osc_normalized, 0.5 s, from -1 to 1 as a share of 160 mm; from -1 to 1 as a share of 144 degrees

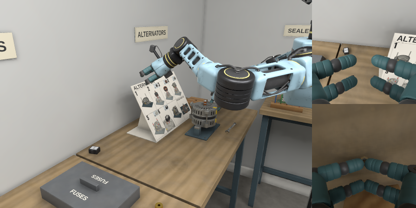R 513 -319 12, 18 -4 -98, 22 98 0, 0, tips 19 -8 109, 19 9 110, -19 7 108, -19 -6 108. L 628 298 331, 79 9 -61, 12 -99 0, 18, tips 19 17 109, 19 -17 109, -19 -18 109, -19 17 108. Base. Camera 83 1064 565, 50 -79 -34, -84 -54 0

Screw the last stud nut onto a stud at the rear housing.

[0.000, 0.003, 0.144, 0.001, 0.003, 0.000, 1.00, 0.000, 0.000, 0.000, 0.000, 0.000, 0.000, 0.000, 0.000, 0.000, 0.000, 0.000, 0.000, 0.000, 0.000, 0.000, 0.000, 0.000, 0.000, 0.68, 0.000, 0.000, 0.000, 0.000, 0.000, 0.000, 0.000, 0.000, 0.000, 0.000, 0.000, 0.000, 0.000, 0.000, 0.000]
